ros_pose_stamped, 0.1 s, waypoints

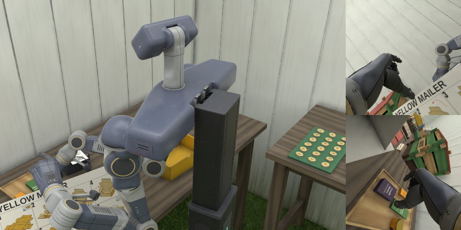R 512 128 906, 38 -4 -93, 19 98 4, 46, tips 15 5 125, 15 89 126, 6 43 74, -10 40 66, -22 39 59. L 349 269 1148, 78 -32 -54, -41 38 -83, 72, tips 15 12 123, 15 -106 123, 6 -44 75, -10 -40 66, -21 -39 60. Base. Camera -449 925 1904, 40 -77 -50, -88 -47 0
right_pose: {position: {x: 0.5125, y: 0.1276, z: 0.9056}, orientation: {x: 0.096, y: 0.977, z: 0.001, w: 0.193}}
right_gripper: {position: 0.0463}
right_thumb: {thumb_x: 0.0153, thumb_y: 0.0050, thumb_z: 0.1249}
right_index: {index_x: 0.0152, index_y: 0.0893, index_z: 0.1256}
right_middle: {middle_x: 0.0061, middle_y: 0.0435, middle_z: 0.0737}
right_ring: {ring_x: -0.0098, ring_y: 0.0401, ring_z: 0.0657}
right_little: {little_x: -0.0216, little_y: 0.0393, little_z: 0.0593}
left_pose: {position: {x: 0.3488, y: 0.2690, z: 1.1475}, orientation: {x: -0.413, y: 0.773, z: -0.372, w: 0.306}}
left_gripper: {position: 0.0721}
left_thumb: {thumb_x: 0.0147, thumb_y: 0.0123, thumb_z: 0.1230}
left_index: {index_x: 0.0151, index_y: -0.1060, index_z: 0.1233}
left_middle: {middle_x: 0.0061, middle_y: -0.0438, middle_z: 0.0747}
left_ring: {ring_x: -0.0097, ring_y: -0.0400, ring_z: 0.0661}
left_little: {little_x: -0.0210, little_y: -0.0386, little_z: 0.0603}
base: {forward: 0.0000, left: 0.0000, turn_left: 0.000}

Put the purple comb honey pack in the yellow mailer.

right_pose: {position: {x: 0.5147, y: 0.1301, z: 0.8916}, orientation: {x: 0.093, y: 0.976, z: 0.005, w: 0.199}}
right_gripper: {position: 0.0505}
right_thumb: {thumb_x: 0.0151, thumb_y: 0.0012, thumb_z: 0.1251}
right_index: {index_x: 0.0150, index_y: 0.0922, index_z: 0.1251}
right_middle: {middle_x: 0.0061, middle_y: 0.0435, middle_z: 0.0734}
right_ring: {ring_x: -0.0096, ring_y: 0.0404, ring_z: 0.0663}
right_little: {little_x: -0.0212, little_y: 0.0393, little_z: 0.0596}
left_pose: {position: {x: 0.3479, y: 0.2676, z: 1.1485}, orientation: {x: -0.408, y: 0.774, z: -0.371, w: 0.310}}
left_gripper: {position: 0.0713}
left_thumb: {thumb_x: 0.0149, thumb_y: 0.0114, thumb_z: 0.1234}
left_index: {index_x: 0.0153, index_y: -0.1053, index_z: 0.1237}
left_middle: {middle_x: 0.0062, middle_y: -0.0434, middle_z: 0.0750}
left_ring: {ring_x: -0.0106, ring_y: -0.0398, ring_z: 0.0667}
left_little: {little_x: -0.0208, little_y: -0.0385, little_z: 0.0606}
base: {forward: 0.0005, left: 0.0005, turn_left: 0.000}
